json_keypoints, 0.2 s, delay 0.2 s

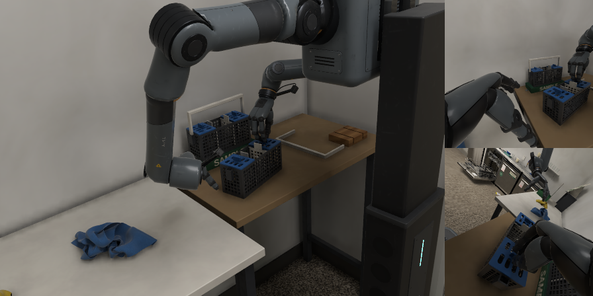R 416 -7 137, -5 3 -100, -18 98 4, 5, tips 16 35 123, 24 57 125, 6 57 124, -14 43 56. L 314 349 178, 21 -61 -76, -95 6 -31, 96, tips 17 13 122, 29 -106 123, 6 -107 125, -18 -107 121. Camera -555 944 741, 71 -56 -42, -65 -76 -10
{"right": {"points": [422.0, -10.6, 257.1, 418.0, -19.0, 136.8, 413.5, 5.5, 137.8], "thumb": [15.9, 35.2, 123.2], "index": [24.4, 56.7, 125.0], "middle": [5.6, 56.6, 124.3], "ring": [-13.6, 43.2, 56.4]}, "left": {"points": [288.2, 422.2, 270.0, 258.4, 352.4, 160.5, 368.7, 346.0, 196.0], "thumb": [16.9, 12.7, 121.9], "index": [29.1, -106.0, 123.5], "middle": [5.6, -107.0, 124.6], "ring": [-18.0, -107.0, 121.0]}}

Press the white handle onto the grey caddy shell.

{"right": {"points": [425.1, -52.9, 284.3, 424.2, -78.4, 163.6, 415.2, -21.6, 165.4], "thumb": [17.1, 17.1, 123.2], "index": [26.6, 76.4, 124.1], "middle": [5.6, 76.2, 124.3], "ring": [-13.5, 39.8, 64.0]}, "left": {"points": [288.0, 422.3, 270.1, 258.2, 352.5, 160.5, 368.5, 346.1, 196.0], "middle": [5.6, -106.9, 124.6]}}
